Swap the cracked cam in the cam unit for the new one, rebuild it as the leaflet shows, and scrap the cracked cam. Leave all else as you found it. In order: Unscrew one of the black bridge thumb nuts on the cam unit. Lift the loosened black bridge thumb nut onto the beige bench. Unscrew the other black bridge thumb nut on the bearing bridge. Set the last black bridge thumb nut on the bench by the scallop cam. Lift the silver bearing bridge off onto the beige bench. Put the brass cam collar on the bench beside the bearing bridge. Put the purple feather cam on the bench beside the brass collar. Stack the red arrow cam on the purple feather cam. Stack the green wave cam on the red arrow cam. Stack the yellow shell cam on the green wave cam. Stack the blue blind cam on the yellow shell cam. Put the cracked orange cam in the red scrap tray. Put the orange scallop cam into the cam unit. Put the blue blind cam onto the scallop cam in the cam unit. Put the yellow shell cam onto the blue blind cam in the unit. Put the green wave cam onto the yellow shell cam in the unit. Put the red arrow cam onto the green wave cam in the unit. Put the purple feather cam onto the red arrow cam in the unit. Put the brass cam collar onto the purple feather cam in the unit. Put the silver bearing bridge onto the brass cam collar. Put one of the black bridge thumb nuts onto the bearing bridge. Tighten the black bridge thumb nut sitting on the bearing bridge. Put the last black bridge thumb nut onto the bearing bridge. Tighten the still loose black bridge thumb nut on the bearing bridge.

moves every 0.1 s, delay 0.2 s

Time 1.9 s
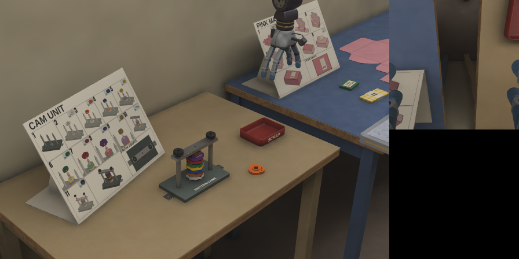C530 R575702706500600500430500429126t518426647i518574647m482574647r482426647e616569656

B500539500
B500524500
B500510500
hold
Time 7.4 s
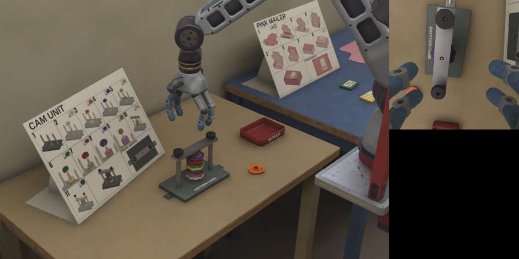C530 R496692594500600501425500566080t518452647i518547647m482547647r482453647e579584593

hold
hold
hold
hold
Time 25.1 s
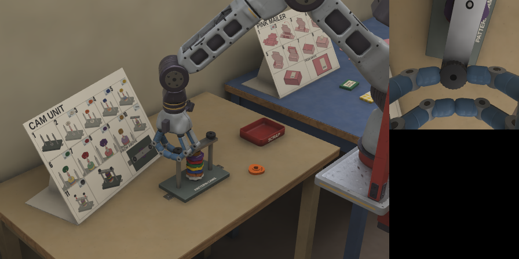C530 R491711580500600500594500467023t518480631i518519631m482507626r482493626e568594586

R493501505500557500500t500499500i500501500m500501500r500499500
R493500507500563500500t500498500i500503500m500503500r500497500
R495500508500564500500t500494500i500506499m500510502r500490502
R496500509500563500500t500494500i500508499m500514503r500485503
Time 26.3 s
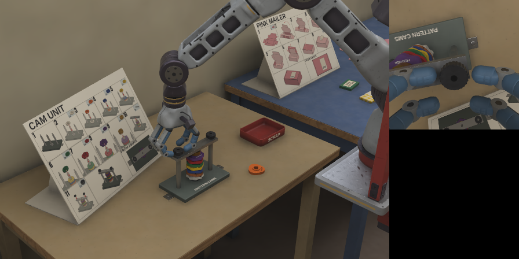C530 R491712588500600500407500463034t518475631i518525630m482525630r482475631e568594591

R510500499500563500500
R509500497500563500500
R508500495500563500500
R506500493500563499500
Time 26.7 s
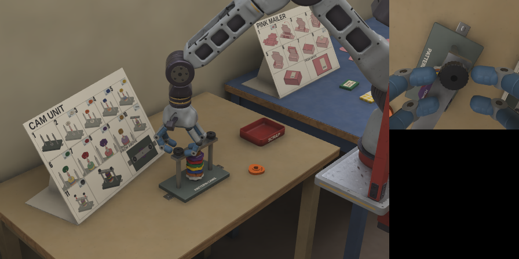C530 R495712588500600500419500558034t518475631i518525630m482525631r482475631e570591590

R505500492500563500500
R503500491500563500500
R501500490500563500500
R499500490500563500500
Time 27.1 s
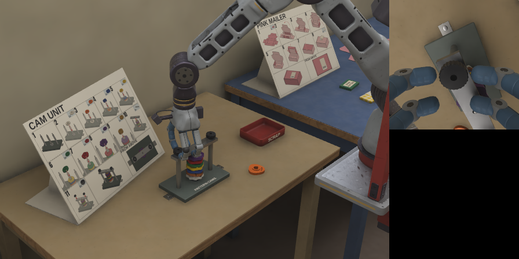C530 R497712584500600500495500600034t518475631i518525630m482525631r482475631e571590589

R497500491500563500500
R495500492500563500500t500502500i500498500m500498500r500502500
R493500494500563499500t500505500i500495500m500495500r500505500
R493500495500559499500t500508500i500492500m500491500r500509500
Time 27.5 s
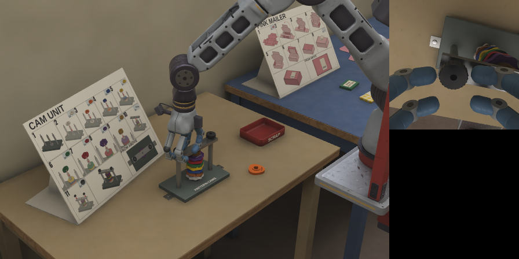C530 R496712581500600500575500566032t518476631i518524630m482524631r482476631e571591587

R495501497500538500500t500510500i500490500m500489500r500511500
R498500499500515500500t500499499i500499499m500499499r500501499
Rt500501496i500494495m500497496r500503496
Rt500506494i500488492m500493494r500507494
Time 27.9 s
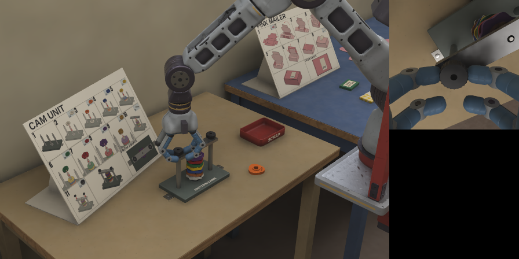C530 R494712580500600500596500527025t518479631i518520631m482516630r482484630e569592586

R501500500500496500500t500508495i500486492m500489493r500510493
R503499502500475500500t500510496i500485494m500489496r500510496
R506499504500452501500t500512496i500484494r500507498
R507499506500440501500r500505500
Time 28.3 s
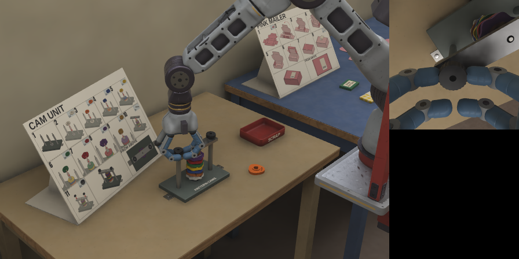C530 R494712580501600500592500539022t518480629i518518629m482507624r482493624e569592586

R506499507500437500500i500483492m500496499
R504500509500437500500
R503500510500437500500
R500500510500437500500
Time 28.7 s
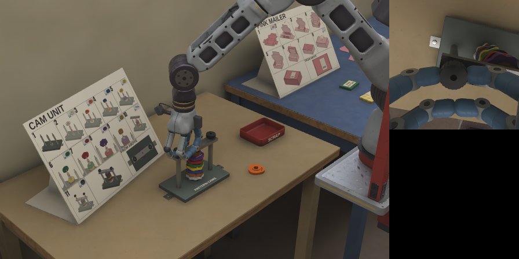C530 R497712583500600500518500598022t518481631i518519630m482507626r482494626e571590588

R498500509500437500500
R496500508500437500500
R494500508500437500500
R493500506500437500500
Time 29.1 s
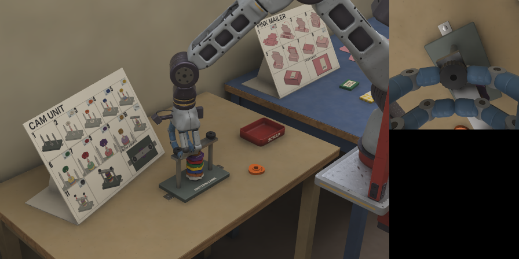C530 R496712587500600500443500582022t518481631i518519630m482507626r482494626e571591590

R492500504500437500500
R491500502500437500500
R490500500500437500500
R491500498500437500500
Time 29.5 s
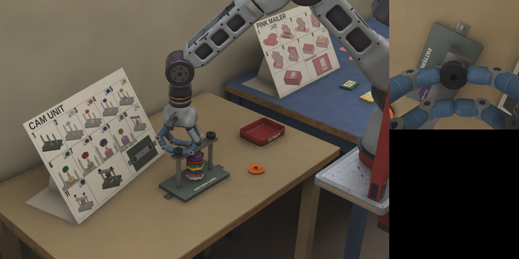C530 R493712589500600500400500507022t518481631i518519630m482507626r482494626e569592591

R491500496500437500500
R493500494500437500500
R494500492499437500500
R496500491499437500500
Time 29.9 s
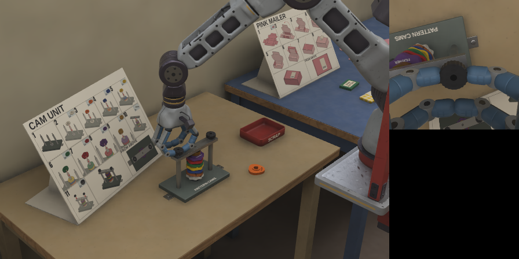C530 R489711587500600500440500420022t518481631i518519630m482507626r482494626e567595590

R498500490500437500500
R500500490500436501500
R502500491500437500500
R505500491500437500500
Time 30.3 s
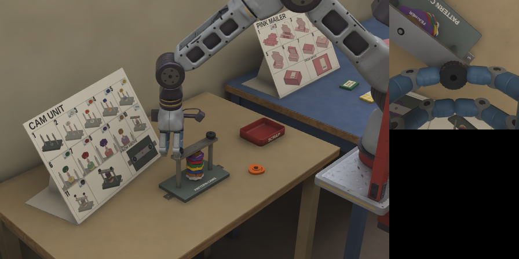C530 R488711583500600500526500404022t518481631i518519630m482507626r482494626e566595588

R506500492500437500500t500509496i500486494m500497498r500503498
R508500494499437500500t500503498i500495498m500499499r500501499
R508500497499445500500t500499500i500500501m500501500r500499500
R502500500500487500500i500501500
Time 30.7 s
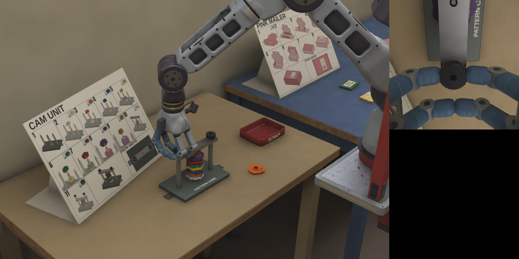C530 R490711580500600500587500450022t518481631i518519631m482507626r482494626e567594586

R495500502500532500500m500501500r500499500
R493501505500558500500t500500499i500501499m500501500r500499500
R493500507500563500500t500497499i500502499m500503500r500497500
R495500508500563500500t500494499i500507499m500510502r500490502
